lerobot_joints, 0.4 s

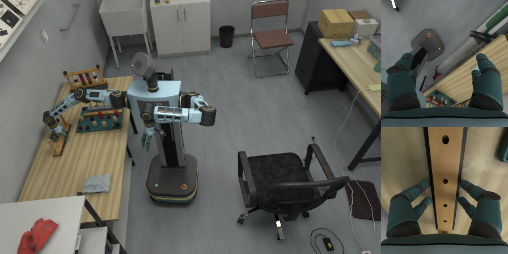R joints 99 110 -131 48 -70 64 16, 97 -766 801, 0 0 -100, -16 99 0, 55, tips 19 -36 131, 19 36 131, -19 36 131, -19 -35 130. L joints 114 27 -82 109 -63 99 50, 349 37 1126, 0 0 -100, 81 -59 0, 112, tips 19 66 131, 19 -66 131, -19 -66 131, -19 66 131. Torso joints 687. Base. Camera 1276 388 2262, -67 -10 -74, -9 99 -5
{"right_j1.pos": 99.1, "right_j2.pos": 109.7, "right_j3.pos": -130.7, "right_j4.pos": 48.5, "right_j5.pos": -69.7, "right_j6.pos": 64.1, "right_j7.pos": 15.7, "right_grip.pos": 49, "right_thumb_x.pos": 18.5, "right_thumb_y.pos": -35.6, "right_thumb_z.pos": 130.8, "right_index_x.pos": 18.6, "right_index_y.pos": 35.8, "right_index_z.pos": 130.9, "right_middle_x.pos": -18.6, "right_middle_y.pos": 35.8, "right_middle_z.pos": 130.5, "right_ring_x.pos": -18.6, "right_ring_y.pos": -35.3, "right_ring_z.pos": 130.4, "left_j1.pos": 114.0, "left_j2.pos": 27.0, "left_j3.pos": -82.3, "left_j4.pos": 109.5, "left_j5.pos": -63.0, "left_j6.pos": 99.3, "left_j7.pos": 50.2, "left_grip.pos": 100, "left_thumb_x.pos": 18.5, "left_thumb_y.pos": 66.1, "left_thumb_z.pos": 131.0, "left_index_x.pos": 18.6, "left_index_y.pos": -66.1, "left_index_z.pos": 131.0, "left_middle_x.pos": -18.6, "left_middle_y.pos": -66.1, "left_middle_z.pos": 131.0, "left_ring_x.pos": -18.6, "left_ring_y.pos": 66.1, "left_ring_z.pos": 131.0, "t1.pos": 687.5, "forward.pos": 0.0, "left.pos": 0.0, "turn_left.pos": 0.0}

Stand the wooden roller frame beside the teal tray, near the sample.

{"right_j1.pos": 99.0, "right_j2.pos": 109.8, "right_j3.pos": -130.6, "right_j4.pos": 48.5, "right_j5.pos": -69.7, "right_j6.pos": 64.1, "right_j7.pos": 15.8, "right_grip.pos": 38, "right_thumb_x.pos": 18.5, "right_thumb_y.pos": -28.5, "right_thumb_z.pos": 130.9, "right_index_x.pos": 18.6, "right_index_y.pos": 29.1, "right_index_z.pos": 130.9, "right_middle_x.pos": -18.6, "right_middle_y.pos": 29.4, "right_middle_z.pos": 130.5, "right_ring_x.pos": -18.6, "right_ring_y.pos": -30.3, "right_ring_z.pos": 130.3, "left_j1.pos": 114.0, "left_j2.pos": 27.0, "left_j3.pos": -82.3, "left_j4.pos": 109.4, "left_j5.pos": -63.0, "left_j6.pos": 99.3, "left_j7.pos": 50.1, "left_grip.pos": 100, "left_thumb_x.pos": 18.5, "left_thumb_y.pos": 66.1, "left_thumb_z.pos": 131.0, "left_index_x.pos": 18.6, "left_index_y.pos": -66.1, "left_index_z.pos": 131.0, "left_middle_x.pos": -18.6, "left_middle_y.pos": -66.1, "left_middle_z.pos": 131.0, "left_ring_x.pos": -18.6, "left_ring_y.pos": 66.1, "left_ring_z.pos": 131.0, "t1.pos": 687.5, "forward.pos": 0.1, "left.pos": -0.2, "turn_left.pos": 0.0}
